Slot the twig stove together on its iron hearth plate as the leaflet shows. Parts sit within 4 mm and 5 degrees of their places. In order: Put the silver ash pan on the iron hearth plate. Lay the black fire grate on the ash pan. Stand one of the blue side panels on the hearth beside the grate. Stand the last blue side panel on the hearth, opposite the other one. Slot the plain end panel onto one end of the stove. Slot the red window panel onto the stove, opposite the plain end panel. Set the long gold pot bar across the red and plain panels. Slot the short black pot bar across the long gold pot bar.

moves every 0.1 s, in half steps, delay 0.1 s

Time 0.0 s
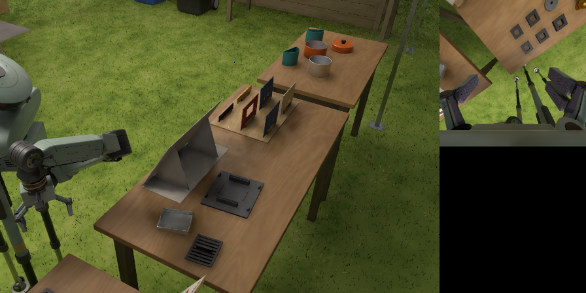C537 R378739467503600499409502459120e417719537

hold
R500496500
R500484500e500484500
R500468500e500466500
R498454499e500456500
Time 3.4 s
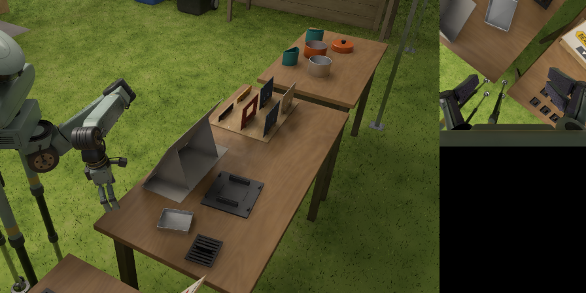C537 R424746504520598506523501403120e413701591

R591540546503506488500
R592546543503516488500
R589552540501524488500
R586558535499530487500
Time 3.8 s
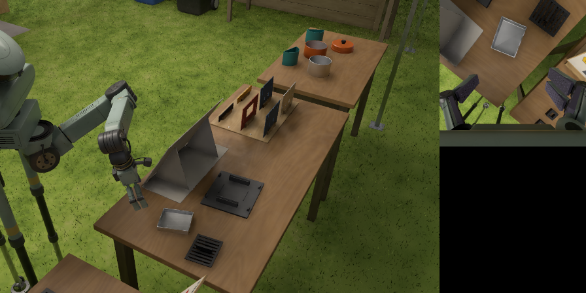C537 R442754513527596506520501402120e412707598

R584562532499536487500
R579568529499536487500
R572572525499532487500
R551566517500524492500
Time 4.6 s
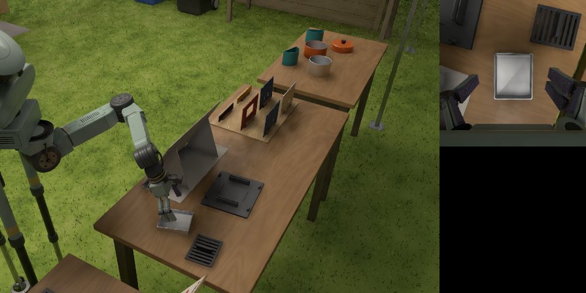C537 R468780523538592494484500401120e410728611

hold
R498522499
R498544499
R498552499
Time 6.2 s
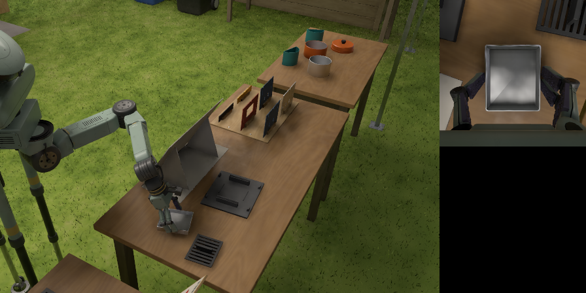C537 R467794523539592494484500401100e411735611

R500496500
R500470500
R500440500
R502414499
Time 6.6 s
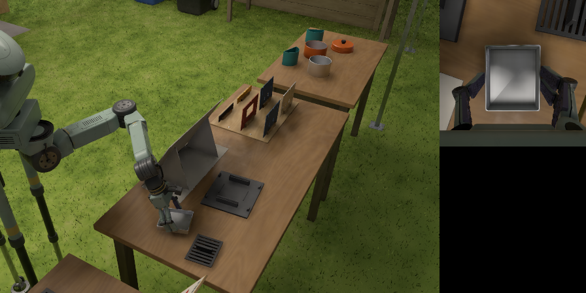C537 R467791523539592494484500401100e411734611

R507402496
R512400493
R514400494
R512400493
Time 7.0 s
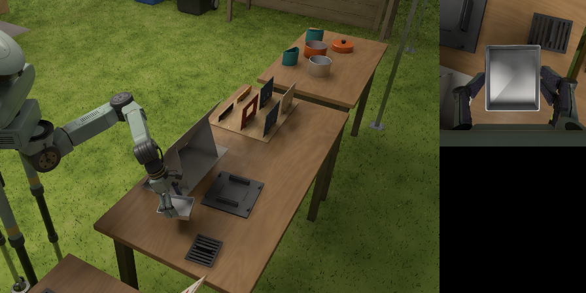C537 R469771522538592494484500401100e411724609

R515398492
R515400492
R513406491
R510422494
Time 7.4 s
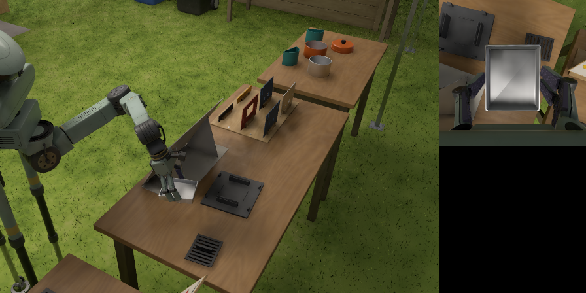C537 R472747520538592494484500401100e411711603

R507444496
R507470498
R502490499
hold
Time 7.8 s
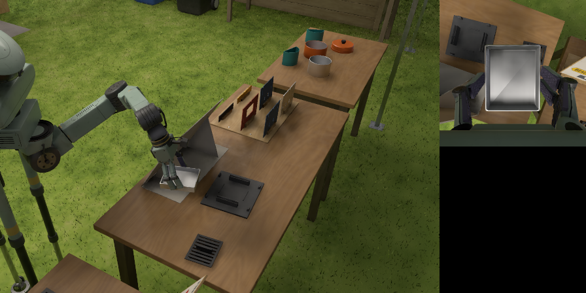C537 R474737520538592494484500401100e411708600

hold
hold
B501502500
B503504499
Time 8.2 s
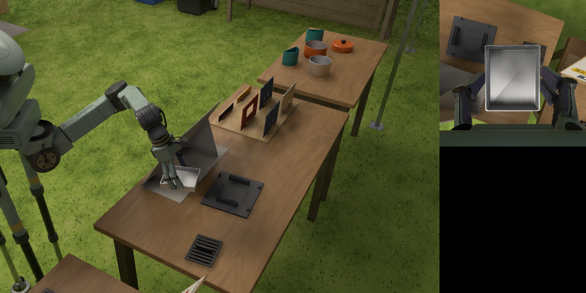C537 R474737520539592494484500401100e411708601

B505507498
B508511498
B510514497
B512517496
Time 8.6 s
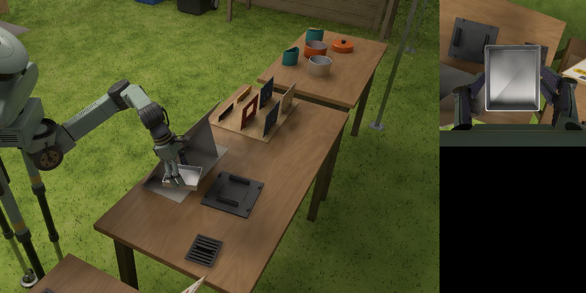C537 R476737522539592494484500401100e413708603

B513519496
B516522495
B518525494
B520528494
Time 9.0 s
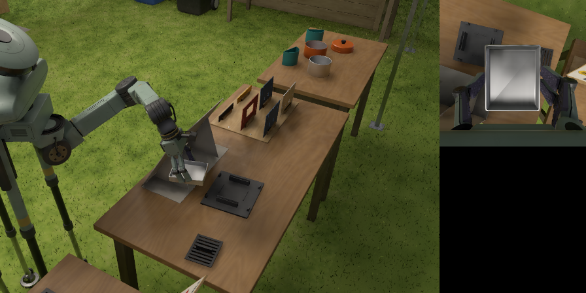C537 R481737529539592493482500402100e419708610

B521529494
B523532493
B523534492
B525537492
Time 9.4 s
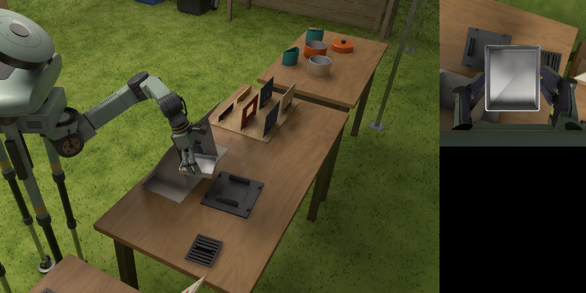C537 R489737539538592492480500402100e429708621

B527538492
B529539491
B529540491
B529541491
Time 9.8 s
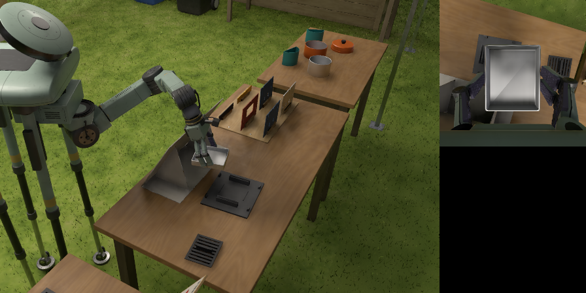C537 R500737551538592491478500403100e441708634

B531544490
B532544490
B532544490
B532544491
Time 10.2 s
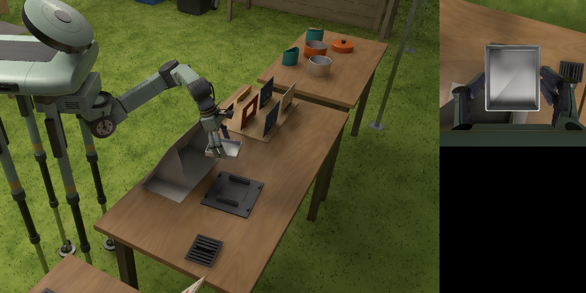C537 R513737565538592490475500403100e456707649

B531544491
B532545490
B531544490
B531544490
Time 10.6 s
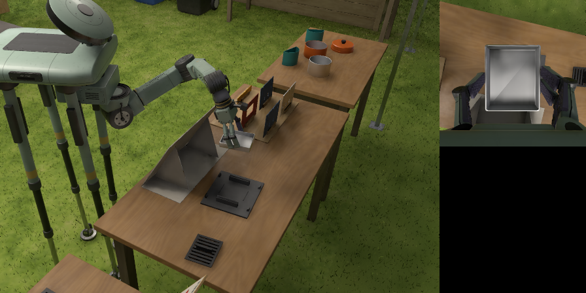C537 R526737579537592489472500404100e472708665

B530542491
B530542491
B529540491
B528539491
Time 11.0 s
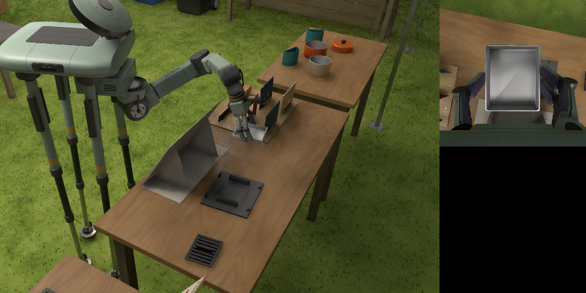C537 R539737591537592488469500405100e488708679

B527538491
B526536492
B525535492
B523532493
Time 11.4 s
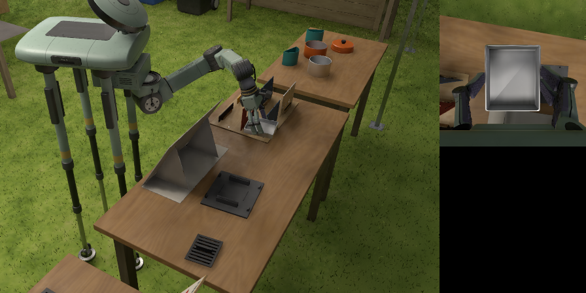C537 R551737602537592487467500406100e502708691

B521530494
B520529494
B518526494
B516522495
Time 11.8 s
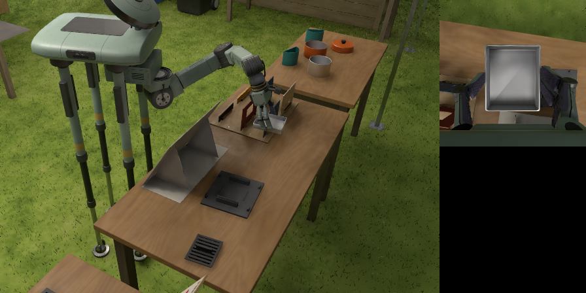C537 R561737611536592486465500406100e516708703

B514519496
B512517496
B510515497
B508511498
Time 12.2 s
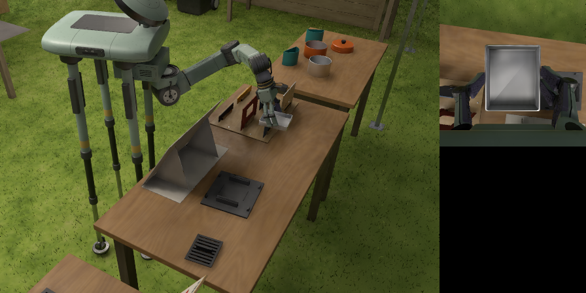C537 R566737615536592486464500407100e522708707

B506508498
B504505498
hold
hold
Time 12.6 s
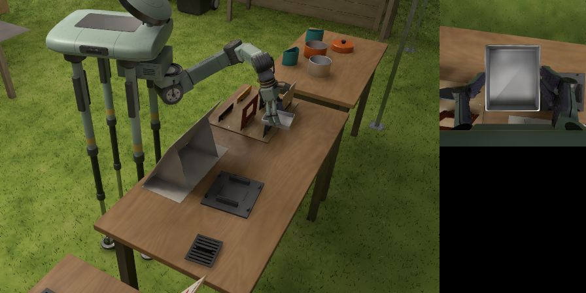C537 R569737617536592486463500407100e525708709

hold
hold
hold
R499486498500516500500
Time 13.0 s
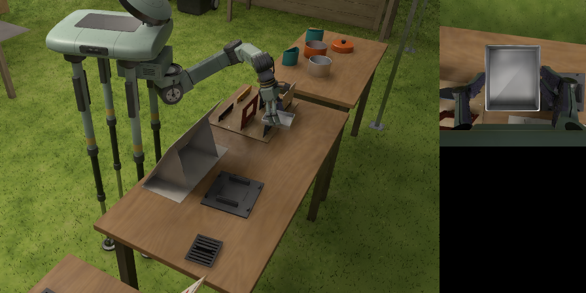C537 R569737617536592486463500407100e525708709

R498474493500532500500
R498470491500542500500
R498474491500550500500
R498476491500552500500
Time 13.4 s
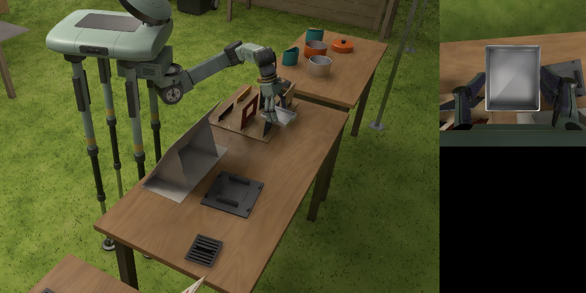C537 R568732615531592477441500420100e526709710

R498478491500552500500
R497480489500552500500
R497482489500552500500
R495482488500554500500
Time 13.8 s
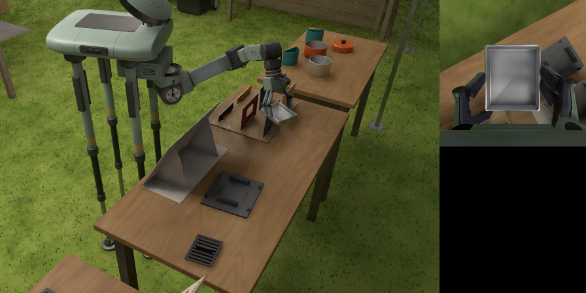C537 R568727613519592467414500450100e528713709

R492484485501552498500
R486486482501552498500
R483488479500552500500
R478492473500552500500
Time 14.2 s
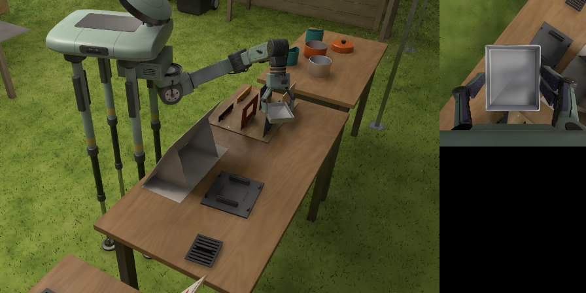C537 R566724610505592462401500488100e531716704

R471498465500552500500
R458504451501552498500e508494457
R446510441501548498500e504488457
R434512432500538500500e506496450
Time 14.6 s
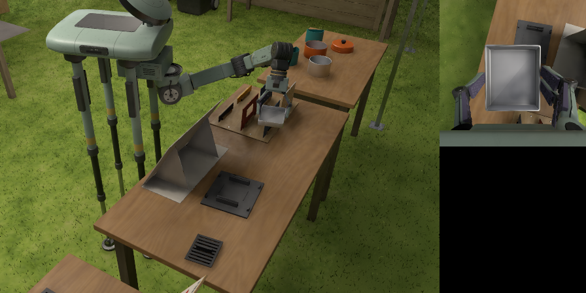C537 R558724601490592463404501527100e533716694

R429514426499526502500
R428514425498514499500
R427516427498506499500
R428522430498498499500
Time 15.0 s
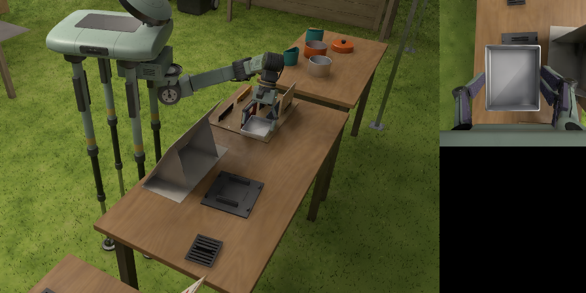C537 R542728585484592465410501543100e534716684

R432536433
R445556445499494502500
R458576457
R467592468498496501500
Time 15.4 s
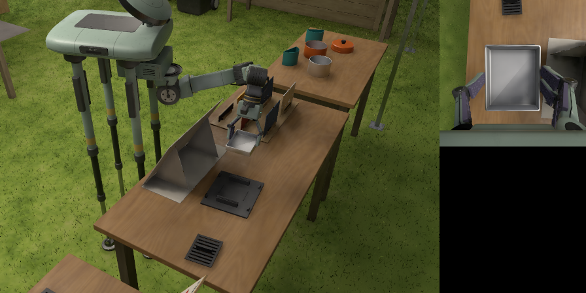C537 R529738571485592465409501541100e535718676

R477596477
R483602485
R490600491500498500500
R493604494
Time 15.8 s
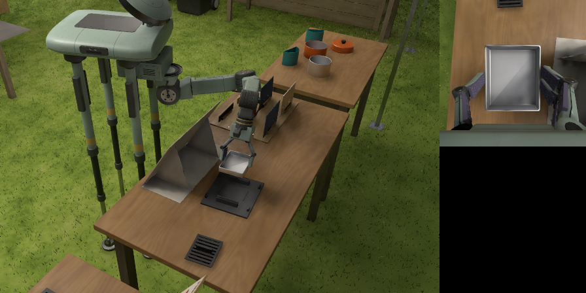C537 R524760566485592464408501540100e537727675

R497600497
R499582498e504548507
R498558499e503540505
R498526501e504518499
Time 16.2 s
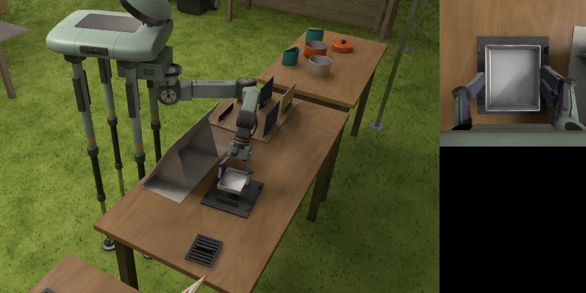C537 R523780565485592463408501539100e538738676

R499506502e500504500
Re500500500
hold
R500498500
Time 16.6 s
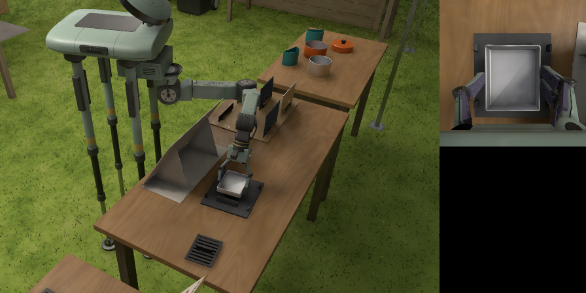C537 R523782565485592464408501539100e539741676

Re499490502
Re498460508
Re494430507
Re490416506
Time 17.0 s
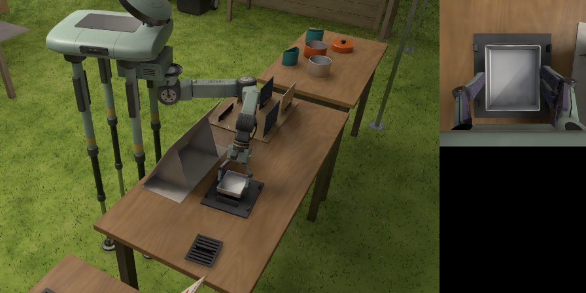C537 R523782565485592464408501539100e538733677

Re485414502
Re481416501
Re477420493
Re474422490
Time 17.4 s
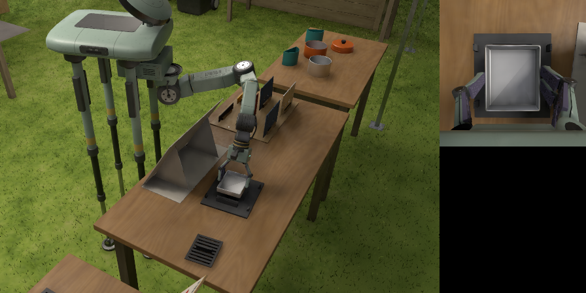C537 R523782565485592464408501539100e535719677

R500498500e470426487
Re469432483
Re468436481
Re468444481
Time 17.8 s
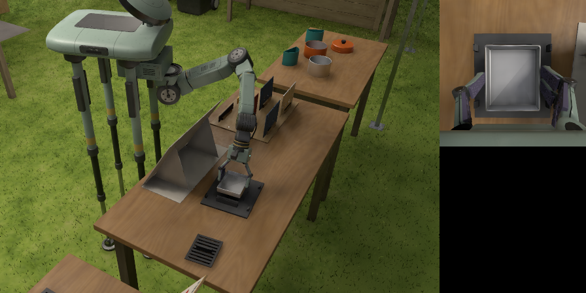C537 R523782565485592464408501539100e529703675

Re479466488
hold
hold
hold
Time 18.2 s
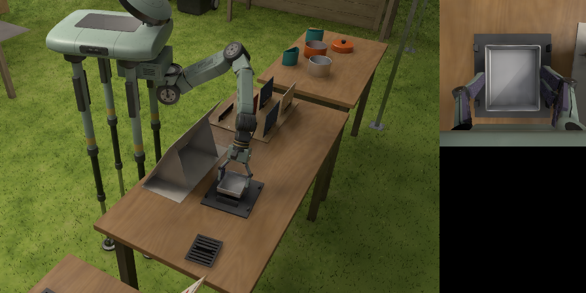C537 R523782565485592464408501539100e525695672

R502508501
R502520501502500501500e513522497
R500524500e517528499
R500520500e515526500
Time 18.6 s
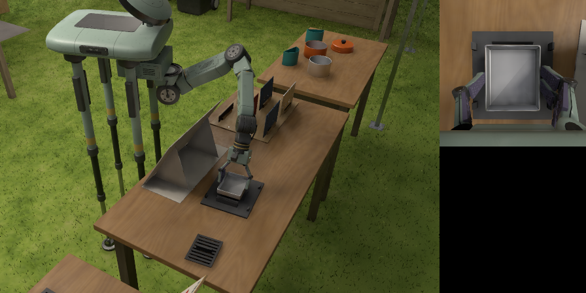C537 R523785565485592464408500539100e526697672

R500518500e512522501
R500518500e510520501
R500518500e510522501
R500518500e510522501
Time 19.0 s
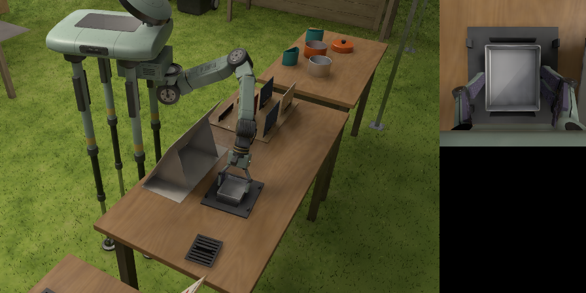C537 R523790565485592464408500539100e529703672

Re506512502
hold
R500500500
hold
R500502500500500500516
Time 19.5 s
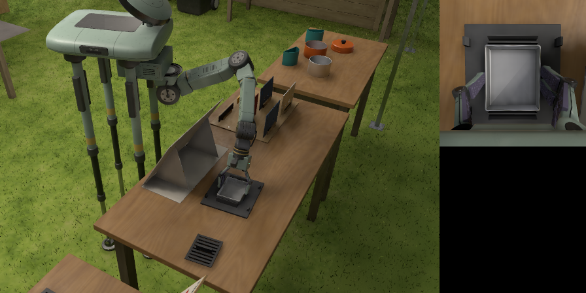C537 R523792565485592464408500539100e530706672

hold
hold
hold
hold
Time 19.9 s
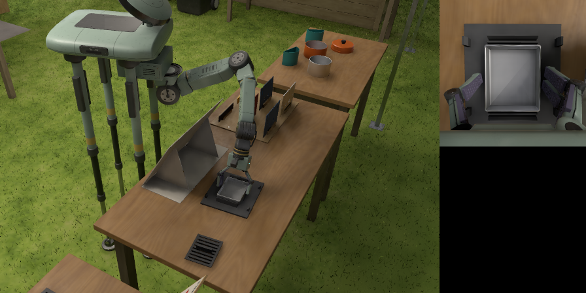C537 R523792565485592464408500539114e530706672

hold
R500496500
R500472500e503506511
R499446504500500500460e510518524
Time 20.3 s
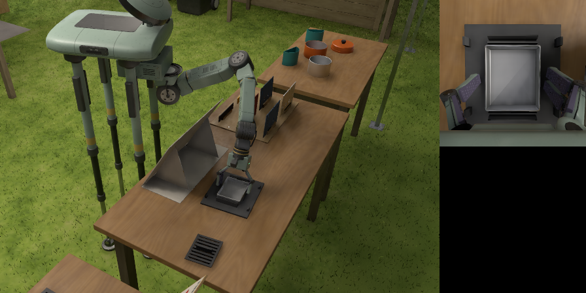C537 R523791565485592465408500539116e530706672

R499432516500500500460e512526539
R498428529500500500460e512530545
R498442531499500502460e511532541
R499460527499500502460e508524531
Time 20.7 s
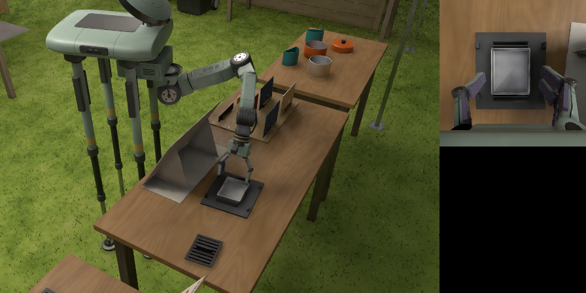C537 R523775570485592464408500539092e533712682

R499482516500500500460e504514516
R498496506502500501460
R498500499502500501466
hold
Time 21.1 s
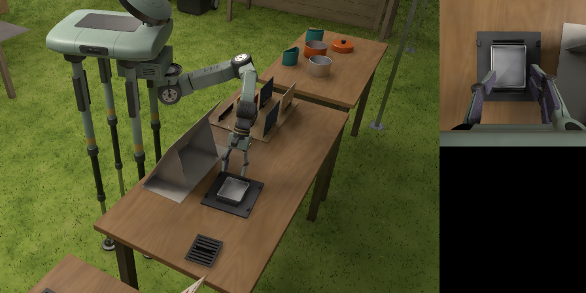C537 R523772572485592464408500539060e533714684

R500500500
hold
Re496488501
Re486462498
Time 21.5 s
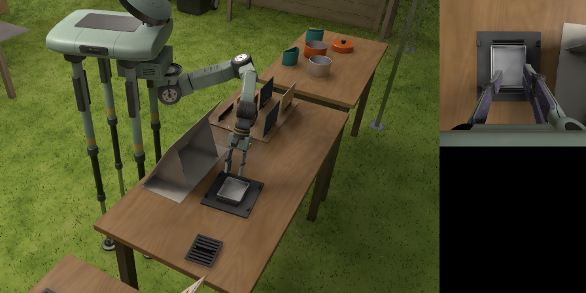C537 R523772572485592464408500539040e533714684

Re478444496
Re473440494
Re473446492
Re474450490
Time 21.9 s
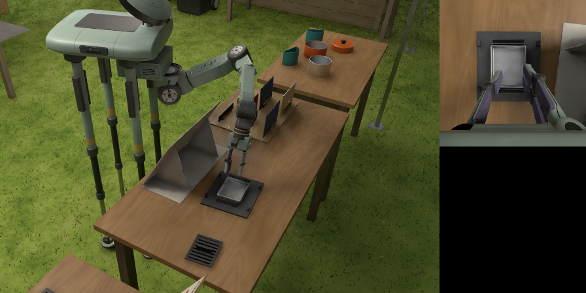C537 R523773572485592465408500539040e529703683

R500498500
hold
hold
hold
B499499500
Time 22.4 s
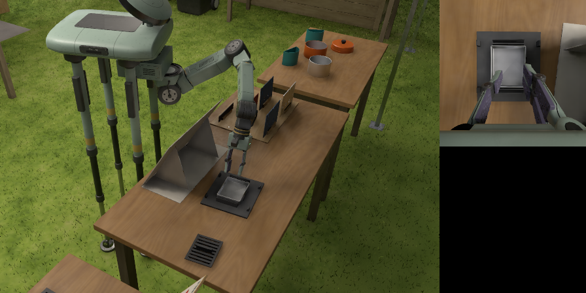C537 R523772572485592465408500539040e526697682

B498496499
B496493499
B494490499
B493487498
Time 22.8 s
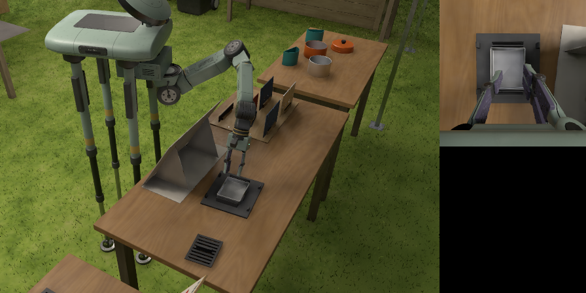C537 R521772570485592465408500539040e524697679

B492485497
B490482497
B488479497
B486476496
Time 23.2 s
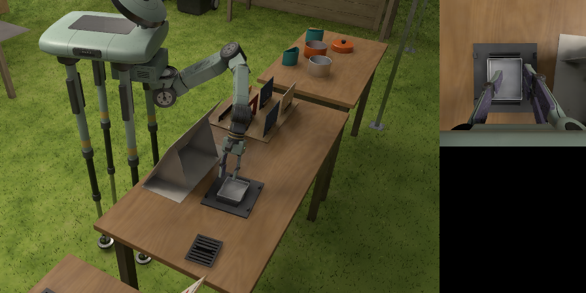C537 R516772564484592465408500540040e520697674

B485475496
B484472495
B483470495
B482467495
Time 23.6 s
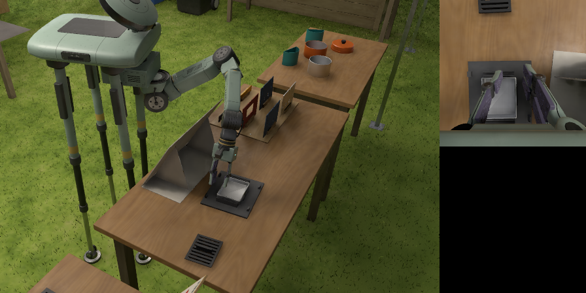C537 R506772552484592465409500541040e512697662

B481466495
B480464494
B479463494
B477461493
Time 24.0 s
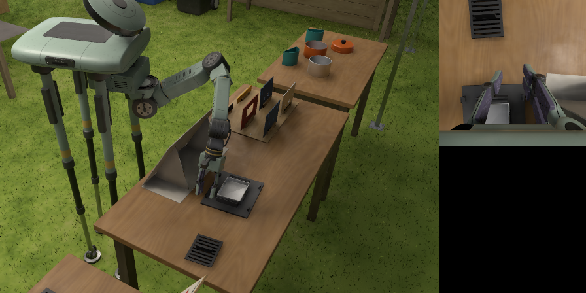C537 R493772537483592465409500542040e501697647

B476459493
B476457493
B476458493
B475457493
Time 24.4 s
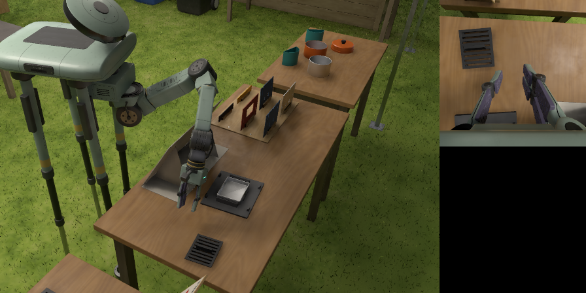C537 R477772519483592466410500544040e487697628

B475456493
B475456493
B475455493
B475456493
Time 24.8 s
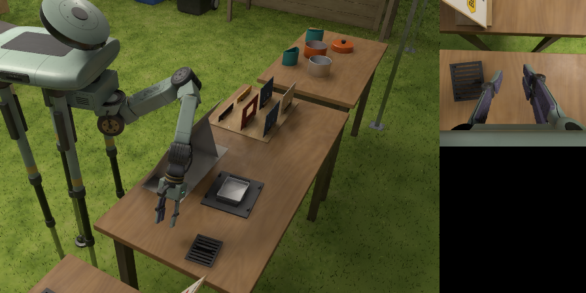C537 R459772499482592466411500546040e472697609

B474455493
B475456493
B475456493
B476457493
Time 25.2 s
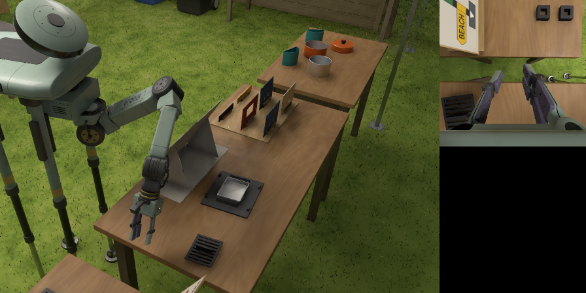C537 R441772480481592466412500548040e456697589

B475457493
B476458493
B477460493
B478462493
